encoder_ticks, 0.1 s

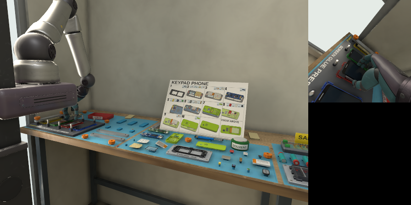R joints -28 51 -11 114 -89 -42 26, 392 232 858, 0 0 -100, -1 100 0, 48, tips 15 16 125, 24 79 125, 6 79 125, -10 41 59, -22 40 54. Torso joints 765. Base. Camera -368 -639 1130, 89 43 -17, 44 -90 2
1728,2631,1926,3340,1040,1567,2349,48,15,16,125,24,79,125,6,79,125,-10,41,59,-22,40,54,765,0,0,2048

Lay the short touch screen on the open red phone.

1730,2635,1927,3339,1044,1567,2345,33,14,22,124,23,75,125,6,76,124,-10,41,60,-21,40,54,765,0,0,2048
